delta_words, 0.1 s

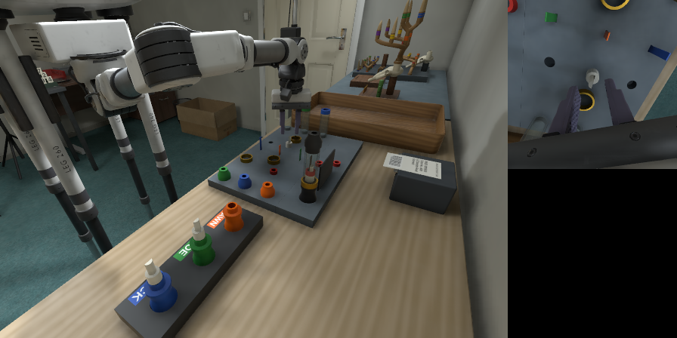R 100 305 704, 0 100 0, -100 0 7, 33. Camera 387, -2 54 84, 100 4 0

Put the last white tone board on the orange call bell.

R left 1 down 3 near 1 tipaway 0
